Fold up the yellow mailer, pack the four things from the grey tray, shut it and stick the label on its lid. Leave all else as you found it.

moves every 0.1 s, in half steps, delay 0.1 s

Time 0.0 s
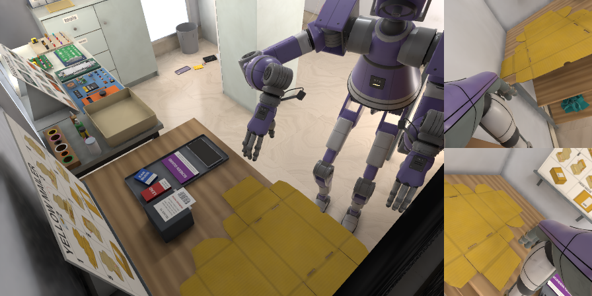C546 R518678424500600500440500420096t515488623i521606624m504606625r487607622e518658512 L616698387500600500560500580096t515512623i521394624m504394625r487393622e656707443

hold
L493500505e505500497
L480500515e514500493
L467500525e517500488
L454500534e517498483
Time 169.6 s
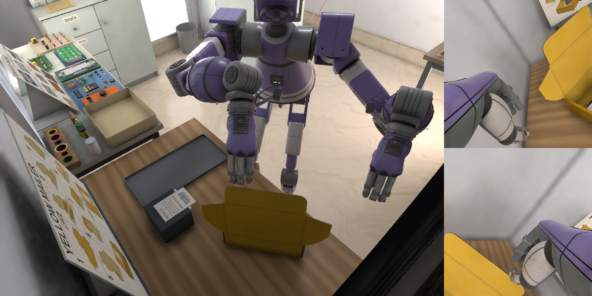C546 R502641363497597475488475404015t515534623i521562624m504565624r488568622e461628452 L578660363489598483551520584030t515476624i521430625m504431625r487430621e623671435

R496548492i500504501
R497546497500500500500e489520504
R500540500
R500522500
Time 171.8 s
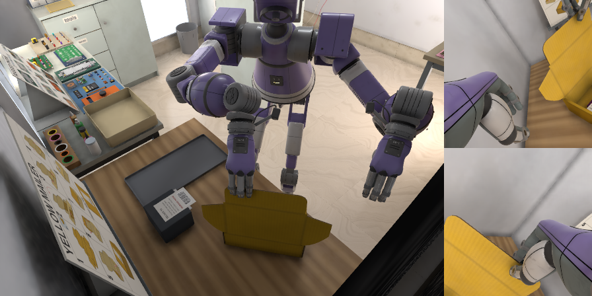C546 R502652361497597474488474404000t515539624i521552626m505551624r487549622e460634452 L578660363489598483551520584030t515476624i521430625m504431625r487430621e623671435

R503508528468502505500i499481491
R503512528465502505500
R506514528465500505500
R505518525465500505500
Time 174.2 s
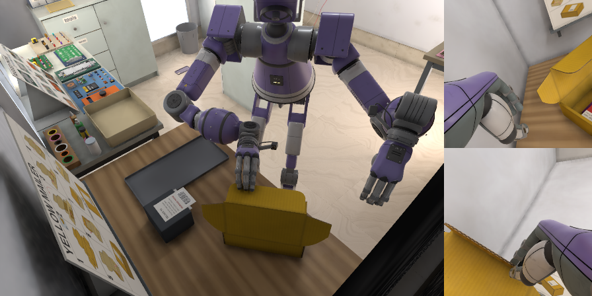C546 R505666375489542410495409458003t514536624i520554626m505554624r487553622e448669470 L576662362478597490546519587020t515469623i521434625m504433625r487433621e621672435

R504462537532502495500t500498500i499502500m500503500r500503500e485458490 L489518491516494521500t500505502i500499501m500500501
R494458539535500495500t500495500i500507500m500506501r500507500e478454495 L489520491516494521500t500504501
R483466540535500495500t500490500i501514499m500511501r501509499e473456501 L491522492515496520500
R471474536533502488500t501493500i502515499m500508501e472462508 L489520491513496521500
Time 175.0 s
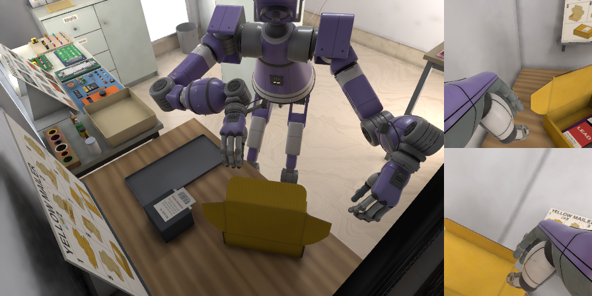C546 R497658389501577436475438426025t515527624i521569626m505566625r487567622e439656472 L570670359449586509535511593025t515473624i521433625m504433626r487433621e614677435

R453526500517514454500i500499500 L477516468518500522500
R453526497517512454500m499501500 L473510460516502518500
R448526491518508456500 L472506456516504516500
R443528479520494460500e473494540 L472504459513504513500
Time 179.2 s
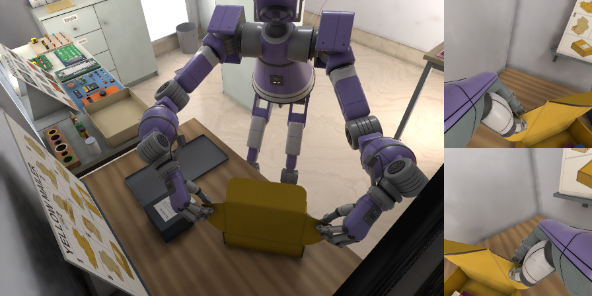C546 R477676365572569493490500400005t515536624i521553625m504557625r487553622e444655466 L548675348433570527537500593002t515463625i521446626m504448626r487443621e597672425

Rt500499500i500500499m500495500 Lt502483493i499510495m500505496r500509500
Rt500506498i500496498m500500499r500497500 Lt503473487i499515492m501508495
Rt501518494i499490496m501498498 Lt503471486i499516492m501509495r501505498
Rt503527489i499484494m501495497 Lr502506497
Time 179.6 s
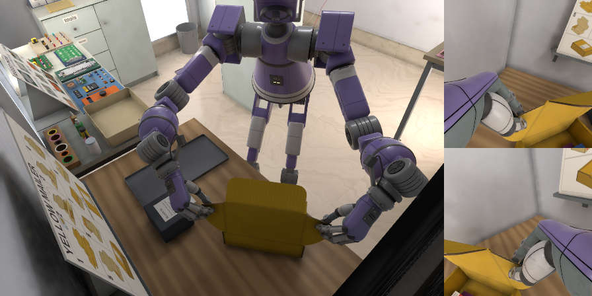C546 R477676365572569493490500400001t515536624i521552625m504552625r487551622e444655466 L548676348433570527537500593000t515462624i521449625m504449625r487451622e597672425

R500500503500508500500t503528487i498482492m501494497r501494497 L500498503500492500500
R502500507500520500500i497481491r502493497e471502528 L502500507500480500500i501516493m500508496r501504498
R504498514500532500500t502528487 L501500514500468500500
R506500518500538500500 L500500518500460500500
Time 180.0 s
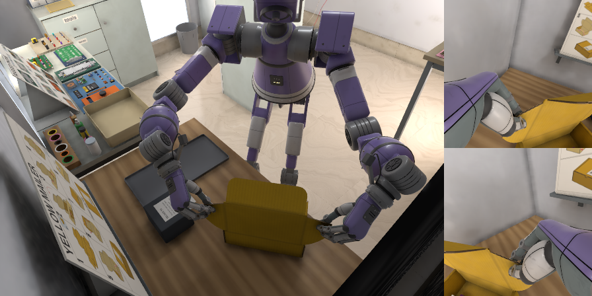C546 R477676365571570488483500401000t516539624i523551625m505551624r487550622e442656469 L548676348432570522530500595000t515461624i519448625m504449625r488451622e598675427

R509502520500542500500 L499500520500456500500
R512504517501542498500 L498500522502458501500
R513504516501544498500 L495502522502458501500i495514493r501506497
R516504516501544498500 L493502521502458501500
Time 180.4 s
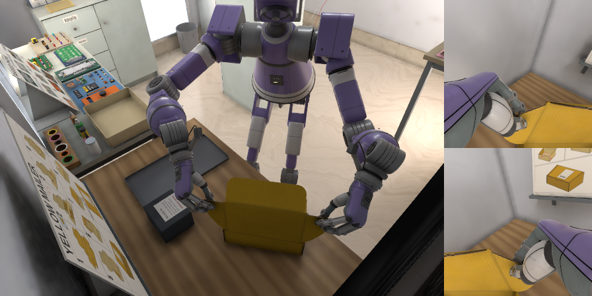C546 R478676369564570468455500411000t515539624i519551625m505551624r487550623e435656477 L548676352429570500500500600000t516462624i524450625m504449625r487450622e600685436

R519504515501542498500 L489502522502458501500
R520504514501544498500 L487502523500456500500
R521504512501544498500 L482502522500458500500
R525504510503544500500 L479502522500458500500
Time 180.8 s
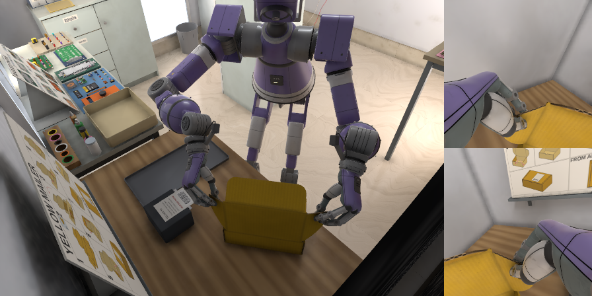C546 R480676372551569449430500429000t515539624i519551625m505551624r488549623e436660478 L548676355432570477468500595000t516462624i527451625m504450625r487450622e596692442

R529504509503544500500 L474502522500458500500t503471487i493515493r502507497
R533506507500544500500e551512457 L469502521502458501500
R537506505500542500500i500480490m500496498e558508452 L467504522502458501500e460502501
R543508504503542500500e568508449 L464508522501458498500e478494489
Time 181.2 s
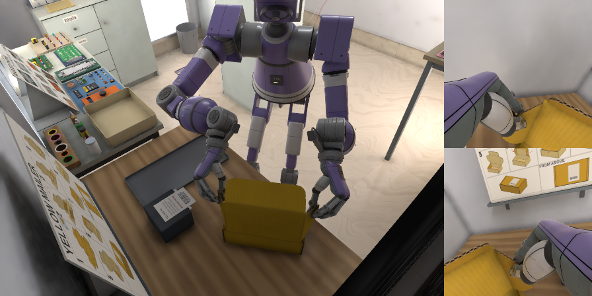C546 R484676373532569435410499456000t516539624i519553626m505551623r488547622e444664471 L545675359442569457440500580000t515461624i519448625m504450625r488452621e586696446

R541516513503532500500e557512462 L473516527501468498500i502517492r500503498e489496494
R534526525503516500500i499479491r500499499e530518489 L486526535503484500500i502518492r500501499e500510513
R526536534504504498500e509522508 L495536540
R519544536t500525488m500496498r500499500e500526516 L499542538
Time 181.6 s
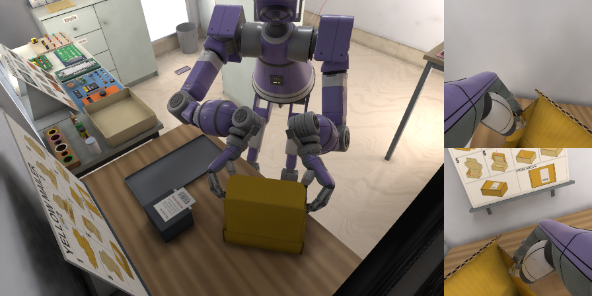C546 R489677377515568428402499479000t518540624i521555626m505551624r489544620e454667465 L541677365455569443422501563000t517460624i520446626m504449625r488455620e584696446

R515550536e496528520 L499548536t499473487i495520491m501506497
R512556533e495528522 L500554531
R508558525e495526522 L501554524e513524544
R505556519t499523489i500476490e496524520 L502554517e507524545
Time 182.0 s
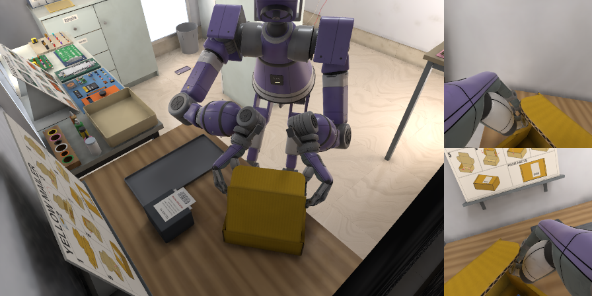C546 R492684385515568428402499479000t518541624i519556627m504552624r488544620e453672469 L544685373455568443422501563000t518461624i524446626m505450625r488455619e589702454

R503544513e497516516 L501544511
Rt499524489i499475489 L499526504
R503516497i499477489 L497514497504502498500
L497512497i496521490m500506497
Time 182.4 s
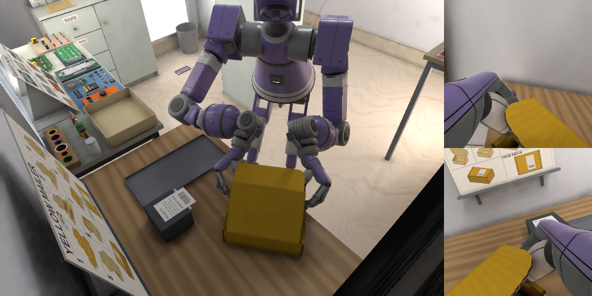C546 R492691389515568428402500479000t517540624i521555627m504551624r488544620e451675472 L545691376454568443422501563000t518461624i524446626m505450625r488455619e590705461

hold
hold
hold
Rt498524489i498480491m500498499 Lt499473487i500519491
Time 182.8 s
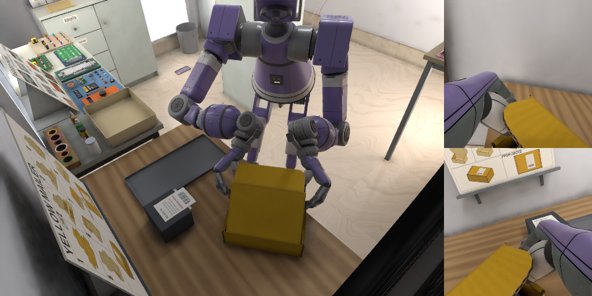C546 R492692389515568428402500479000t518539624i522554626m504551623r488544620e451675472 L545692376454568443422501563000t518461624i519447626m505450625r488455619e590705461

Rt498512496i499490497m500499500
Rt500499500i501500500m501500500
R503508497i501501500m500501500r500501500
Rt500498500i500502500m500502500r500502500
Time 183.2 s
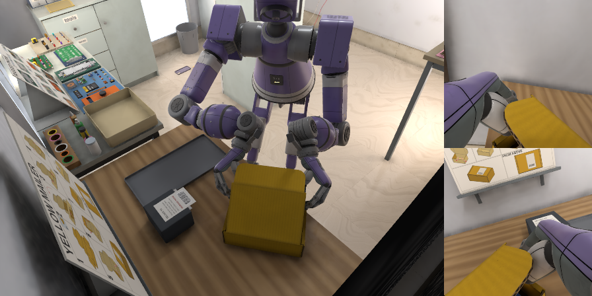C546 R492692388515568429402500479000t518539624i521555627m504551624r488544620e452675472 L545692376455569443422501563000t519461624i523446626m505450625r488455619e590705461

Rt499498500m499503500r500504500
Rt499497500i500502500m500504500r500504500
Rt498490500i500509498m500510501r500512501 Lt496473487i496520491m500505498
Rt498483499i499511497m500515501r499523502
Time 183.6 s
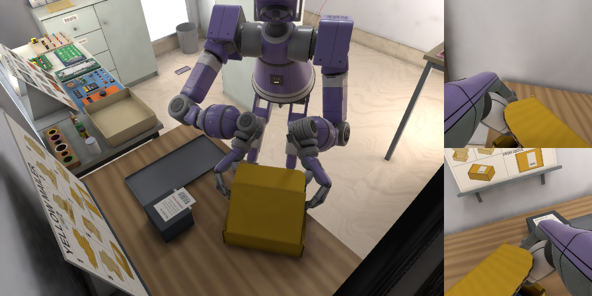C546 R492692388516569429402500478005t518536624i521559627m504554624r489547620e451675472 L545692376455569443422500563000t519461624i524446626m505450625r488455619e590705461

Rt498480500i499519497m500513501r499525502
Rt498483499i500511500m500512501r499517500
Rt499489500i500505501
Rt499494499i500499501
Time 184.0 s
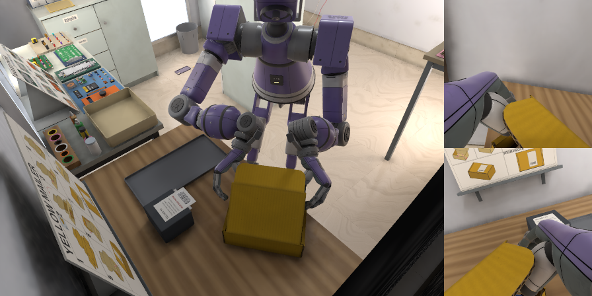C546 R492693388516569430402500478042t515516624i521576624m504570625r487572622e452675472 L545692376454569443422501563000t518461624i519447626m504450626r488455619e590705461

R501492508t499498500i500498500m500502500r500501500 Lt496474487m500506496
R502478525t500501500
R498468537t500503500
R494466542t501504500
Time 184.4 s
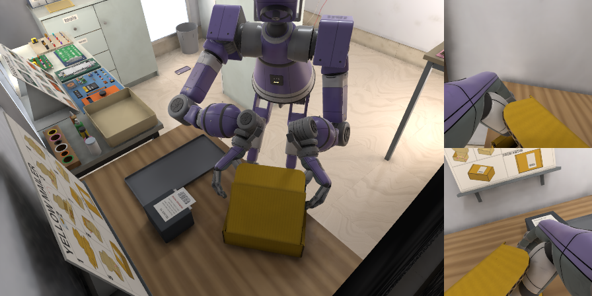C546 R493690391516569430402500478048t514511624i521574625m504574625r487575621e451675473 L545692375454569443422501563000t517461624i519446626m504450625r488455619e590705461

R474472538502500501500t501506501e468488517
R447482529503496503500t501506501e448482535
R444478518510484503500e440470539
R462468508519468505500e447458529
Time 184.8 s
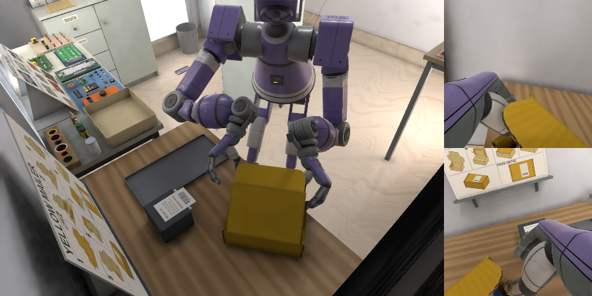C546 R487684399516570431403500477042t515517624i521574625m504574625r487575622e444673477 L545692376454568443422500563000t517461624i519447626m504450625r488455619e590705461

R483462499524458509500e460450514 Lt495474487m501506497
R495458493525454510500e469446503
R501458493528454510500
R504460493528456510500
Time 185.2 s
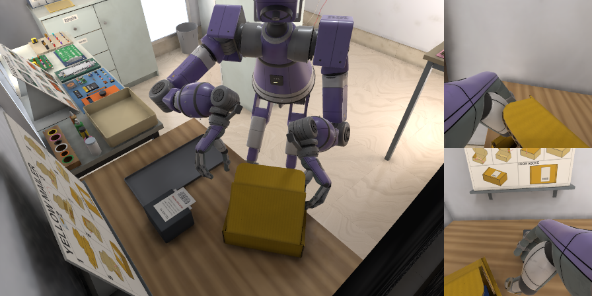C546 R482677400529581449413500451040t515519624i521574625m504574625r487575622e435663481 L545692376454568443422501563000t517461624i519447626m504450625r488455619e590705461

R513464487528456510500
R523470478530456511500
R538480466530456511500
R551492457531458513500
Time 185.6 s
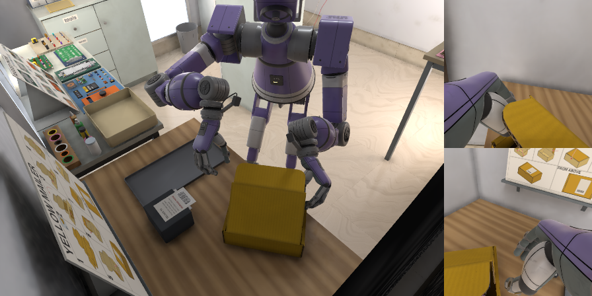C546 R485670398534592479433507426040t515519624i521574625m504574625r487575622e435653475 L545692376454568443422501563000t516461624i519447626m504449625r488455619e590705461

R562498450531460515500
R566500448531460515500 Lt494474487i500520490
R569500448531460515500
R569502448531462515500 Lm500505498
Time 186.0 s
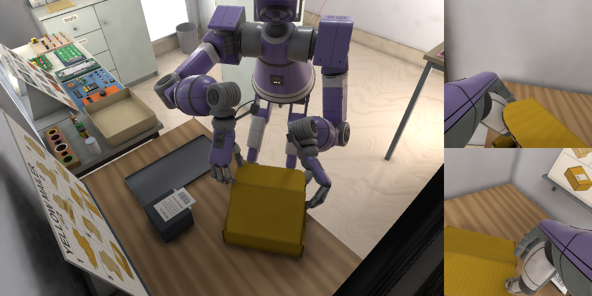C546 R498669389526596511457521412040t515519624i521574625m504574625r487575622e449645460 L545692376454569443422501563000t516461624i520447626m505450625r488455619e590705461

R563506458525468513500 Li498519491
R558512473518476510500
R547518490511486506500e559486481
R543522504503494503500e528498492 Li500520491
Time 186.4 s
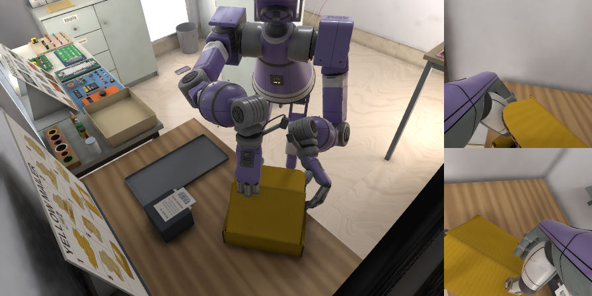C546 R511670382511593535477537410040t515519624i521574625m504574625r487575622e472636448 L545692376454569443422500563000t516461624i519447626m504450625r488455619e590705461

R538524511e511508496
R534522512e510518498
R524516509e507512498 Lt493474487
R512508505e504506498
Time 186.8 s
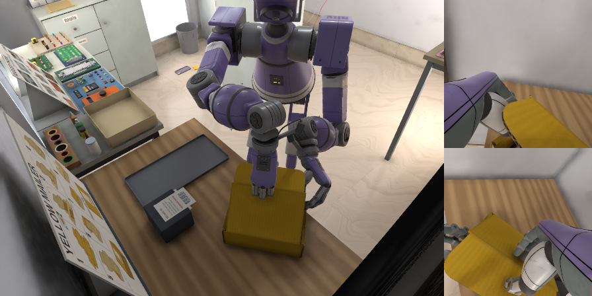C546 R520674383509593537479538410040t515519624i521574625m504574625r487575622e477637447 L545692376454569443422500563000t516461624i521446626m504450625r488455619e590705461

hold
R502504501
Lt495475488i498519491
Rt502500500 Lt496488495i499509496m500502499
Rm500499500 Lt499500500i499500500m500499500
Lt499501500i499499500r500499500
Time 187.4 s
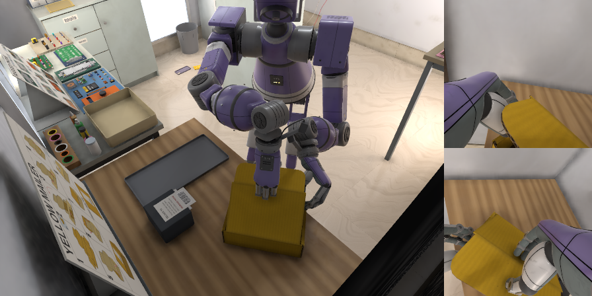C546 R521675384509593536479537410040t514519624i521574625m504575625r487575622e477638447 L545692376454569443422500563000t517462624i521446626m504450625r488455619e590705461

Rt502500500 Lt500501500i500498500m500498500r500498500
Lt500502500i500498500m500497500r500497500
Lt500503500i500497500m500496500r500496500
Lt499509500i500490499m500489500r499484502
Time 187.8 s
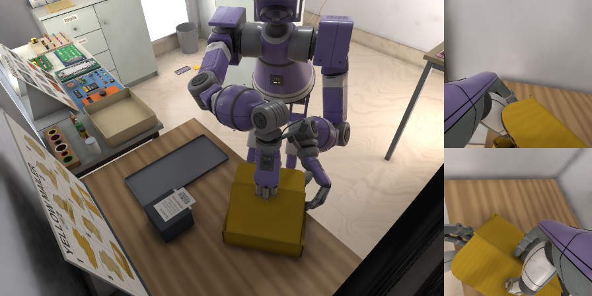C546 R521675384509593536479537410040t515519624i521574625m504575625r487575622e477638447 L545692376454569444423500564004t517464624i521443626m504447625r488453619e591705461

Rm500498501 Lt499517499i500485499m500489499r499480502
Lt498524499i500484500m500486500r499477502
Lt499528498i500484500m500485500r500480501
Lt500529497i500484500m500483501r500480500
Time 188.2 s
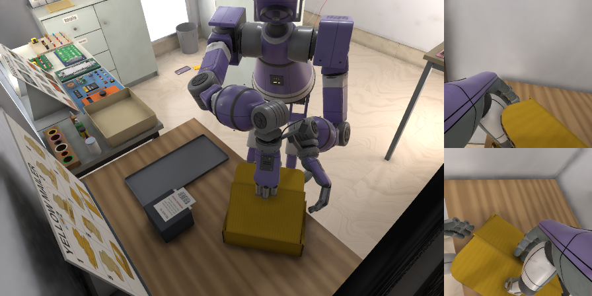C546 R521675384509593536479537410040t516519624i521574625m504573626r487575622e477638447 L545692376453569444423500564038t515483624i521428625m504433625r487430622e591705461

Rm501500500 Lt500522497m500484501r500488500
Lt502513498m500489500r500492500
Rm501501500 Lt502505499r500497500
L501492508t502500500
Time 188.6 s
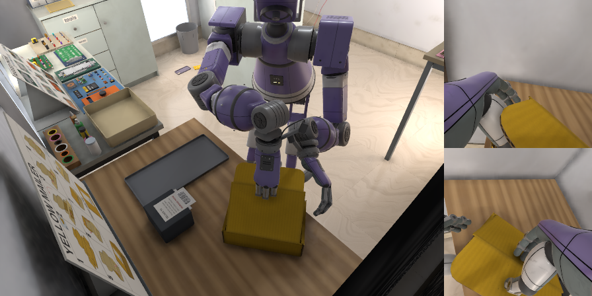C546 R521675384509593536479537410040t516519624i521574625m504573625r487575622e477638447 L545693376454569444423500564080t515509621i521414625m504415625r487414622e591705461

Rt500501500 L507478524t500497501
L516466534t500494501
Rm499500500 L526464537t500493501
L542474522503502497500t500491501
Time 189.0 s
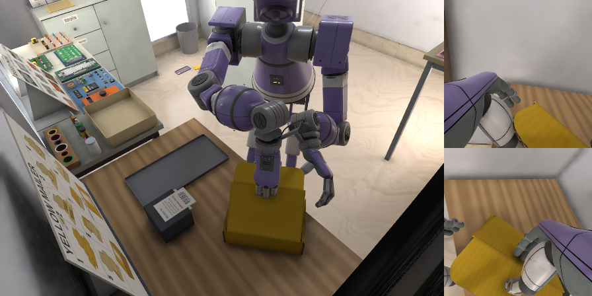C546 R521675384509593536479538410040t515519624i521574625m505574625r487575622e477638447 L547687381454569444423500564076t515505622i521414625m504414625r487413622e591705462

L561488498503506497500t500491502e550492499
Rm500501500 L555500480504518493500t500492502e565486494
L529506472507534485500
L507508469508546481500
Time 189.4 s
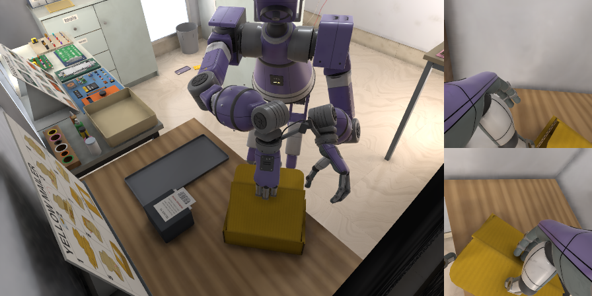C546 R521675384509593536479537410039t515520624i521574625m504574625r487575622e477638447 L557686381452572450430502571066t515495624i521414625m504414625r487413622e600704462

L494508469508550481500
L490510471508550481500
L489512470508550481500
L489512470508550481500
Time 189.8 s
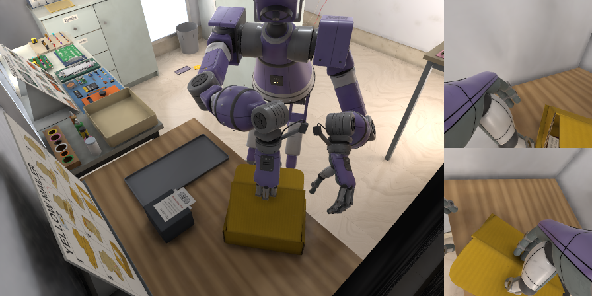C546 R521675384509593536479537410040t515520624i521574625m504575625r487575622e477638447 L556688375449582474460505592064t516493624i521414625m504414625r487413622e610698456

L487512471508550481500
L486510470508550481500
L486510470508550481500
L478516477507542485500
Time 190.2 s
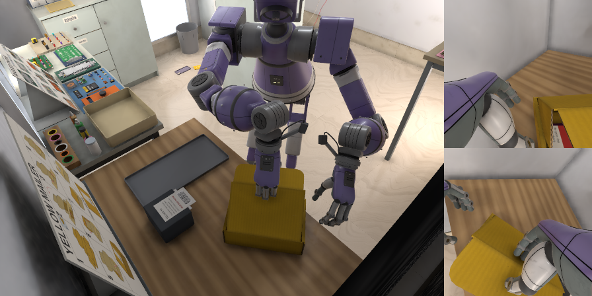C546 R521675384509593536479537410040t515520624i521574625m504575625r487575622e477638447 L554691369456590497498502600064t516493624i521414625m504414625r487413622e615689446

L468524489505528491500
L462530499502516494500
Rm500500501 L468532505
L481530505
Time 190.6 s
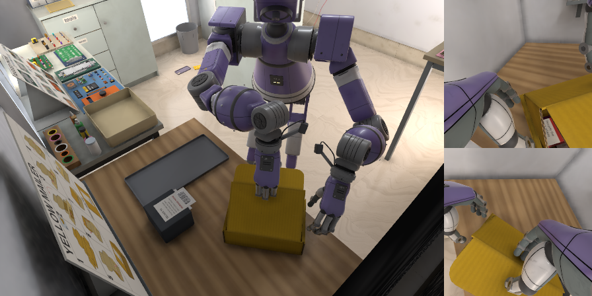C546 R521675384509593536479537410040t515520624i521574625m504575625r487575622e477638447 L547696368463593508517498599064t516493624i521414625m504414625r487413622e611686440

L493530502
L499520502
L499512502t499499500
hold
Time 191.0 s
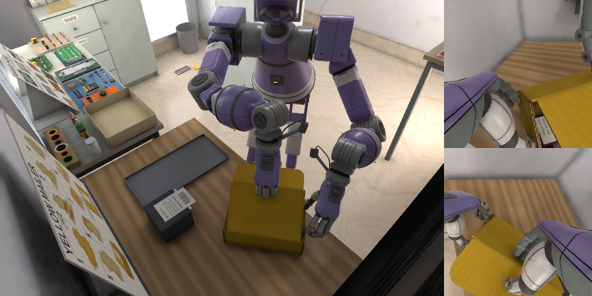C546 R521675384509593536479537410040t515520624i521574625m504575626r487575622e477638447 L546699368463593508516498599065t517493624i521414625m504414625r487413622e610688442

Rm500499499 Lt498499500
hold
R502498504493500502500 Lt497499500
R505494509481498505500 Lt497498500
R504492514471496507500
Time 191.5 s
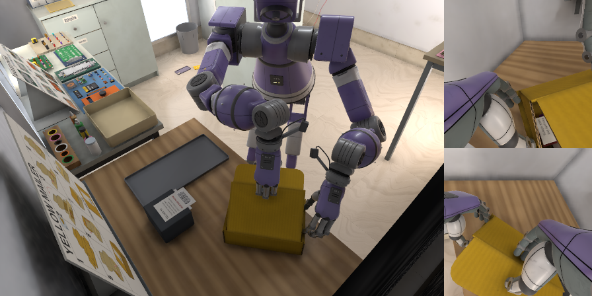C546 R521675385508594533478533408040t515520624i521574625m504575625r487575622e476638447 L546699368463593508516498599065t516494624i521414625m504414625r487413622e610688442

R504496517465496508500 Lt496498500
R504508514462498508500
R504518511462500508500 L499512502
R504522508462500508500t499500500 Lt496498500
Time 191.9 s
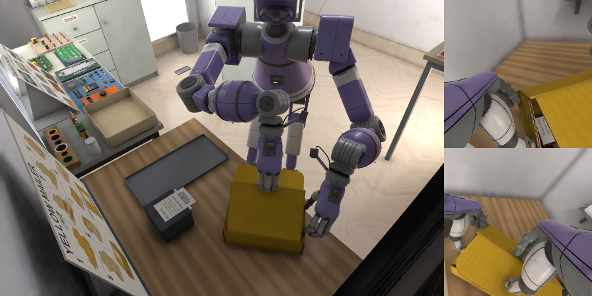C546 R522675387501600506479506402040t516520624i521574625m504574625r487575622e467642450 L546699368463592508516498599065t516493624i521414625m504414625r487413622e610688442

R502520507464500509500t499500500e476518514
R501520506462500508500e480516512
R499518504462500508500 Lt496498500
R500520503462500508500
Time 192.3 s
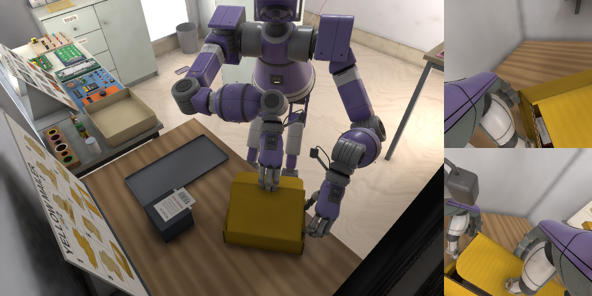C546 R522678388496597478480477405040t515519624i521574625m504574625r487575622e461646453 L546699368463592508516498599064t515493624i521414625m504414625r487413622e610687442

R500524503461500509500
R498526499462502508500 Li501500501
R498526496464502509500e499524507 Lt496498501
R496526492467500509500
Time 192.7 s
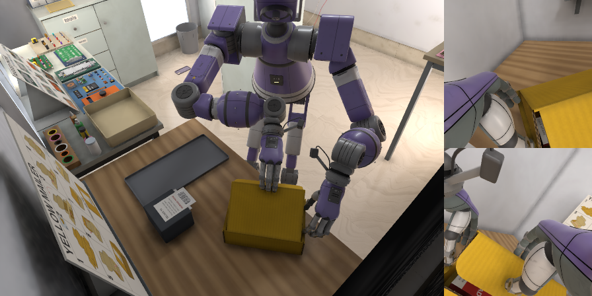C546 R522682388490587452481451415040t515519624i521574625m504574625r487575622e459652456 L546699368463593508516498599064t514493624i521414626m504414625r487413622e610687442

R497526487468500507500
R496520486478502505500 Lt499499500i500498500
Lt500491499i499503500m500503500
Rt501501500 Lt501481498i499509500m500506500
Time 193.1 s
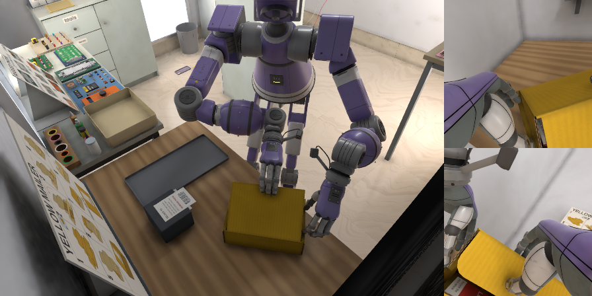C546 R522685386487576436484435426040t514519624i521574625m504574625r487575622e460657457 L546699368463592508516498599064t514492625i522413626m504414625r487413622e610687442

Lt502473496i499514499m500508499
Lt502481498i499512499m500504500
R497510495496500502500 Lt500499500i500504499m500499500
R497520497489502504500t502500501 Lt499516502i500501500m500499501r500506500
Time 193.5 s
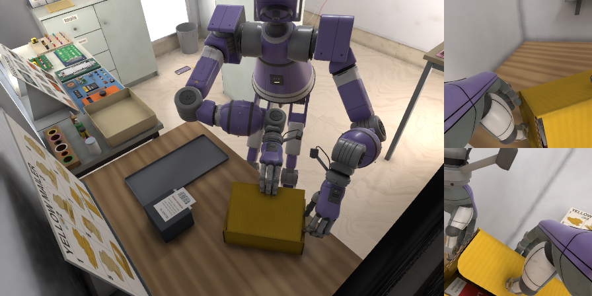C546 R522685386487575436484434426040t514519624i521574625m504574625r487575622e460657457 L546700368463593507516499599035t516470622i521419626m504421625r487413622e610687442

R497528500485502506500 Lt499521502i500494500m500494501r500501500
R497524500486502504500 Lt499524501i500493500m500494500r500499500
R497514497 Lt499524501i500493500
Lt499523500i500498500
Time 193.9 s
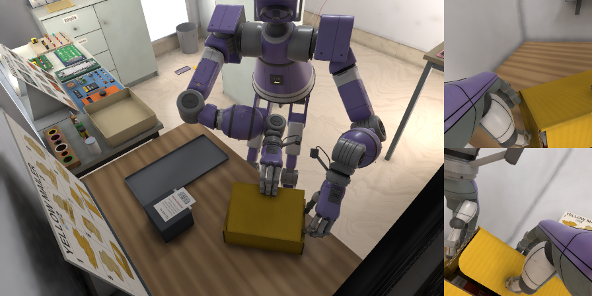C546 R522689387485569429485428433039t515520625i521574625m504574625r487575622e461661458 L546699368463593507516499599055t516484624i521414625m504415625r487414622e610687442

R497504495499500502500t501499500 Lt499519499i500501500
Re501494496 Lt500515498
Rt501498500 Lt500506499
Lt500493501
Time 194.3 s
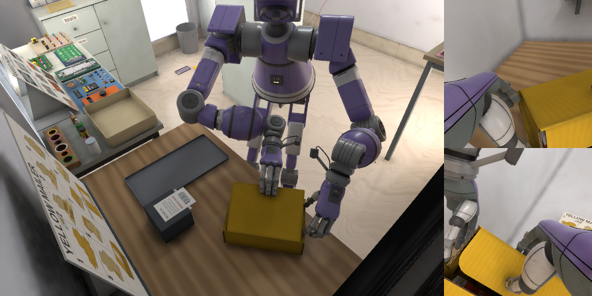C546 R522689387485568429485427433039t515520625i521574625m504574625r487575622e461661458 L546700368463593507516499599077t515505623i521412625m504413625r487413622e610688442

R498502499500500500500 L500502497500500500500t500489501i500503500
Lt500487501i501504500
R498502496 L498502499t501488500
Lt501489500i500500501
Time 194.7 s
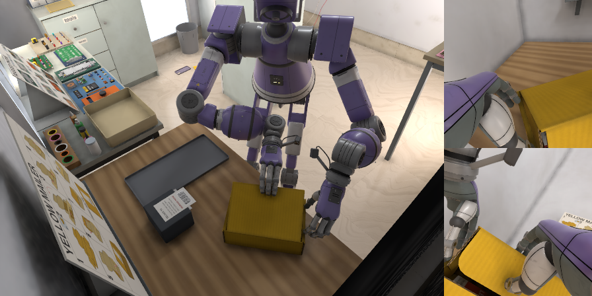C546 R522689387486568428485427433041t515519625i521574625m504575625r487575622e461661458 L546700368463593507516499599069t514498624i521415625m504413625r487413622e610688442

Lt501490500i500499500
hold
R498516496496502502500 L497508500t501494501
R498530496489502504500 L497514500501500498500
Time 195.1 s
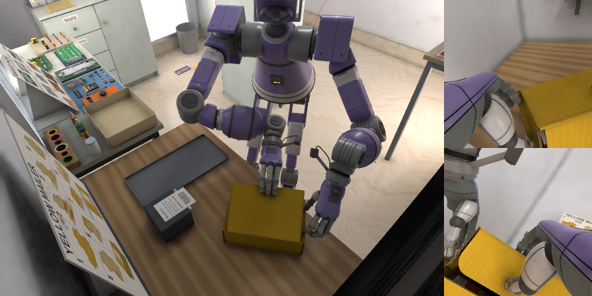C546 R522689387485568428485427433041t515519625i521574625m504575625r487575622e461661458 L546699368463593507516499599062t515491624i521414625m504413625r487413622e610688442

R498528496 L497516500t500497501
R498516496496502502500t500501500 Lt499498500
hold
Lt498499500
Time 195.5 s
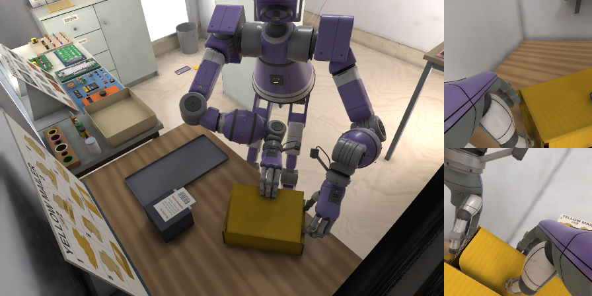C546 R522693387483564425486423437041t515519624i521574625m504574625r487575622e462664458 L546700368463593508516498599061t517490624i521414625m504413625r487413622e610687442

Lt498500500
R495504491510500498500
R494506485524500496500e493482496 Lt497500500i499499500
R493504484534500494500e492476494 Lt497501500
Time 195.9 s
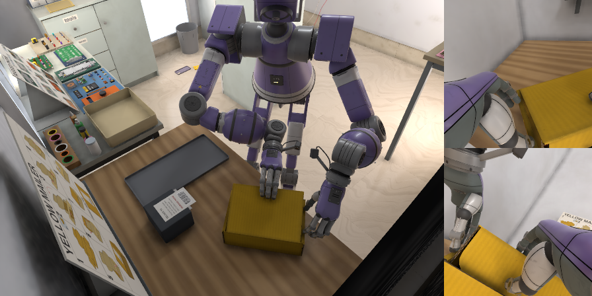C546 R522693387484568428485427434041t515519624i521574625m504574625r487575622e462664458 L546700368463593508516498599062t516490624i521414625m504413625r487413622e610687441

R493504484538500492500e492476494 L496514502
R495504493539500491500t500502500m500500501e491480495 Lt497502500
R498502506539500491500i500500501e494480495
R500506513540500492500t500508499i500498500m500498500r500495500
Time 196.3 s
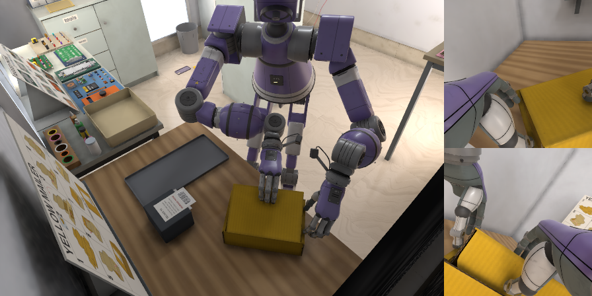C546 R522694386489585449482448417045t515515625i521576625m504576626r487575622e461659457 L546700368463593508516498599062t516490624i520414625m504413625r487413622e610687441

R500508510540500492500t500510499i500495500 Lt496503500
R502514507540500492500t499500500i500498500m500496499r500501500 Li501499501
R502520504538500492500i500499500m500496499 Lt496503501
R502524501533500491500t500496500m500496499 Lt496504500
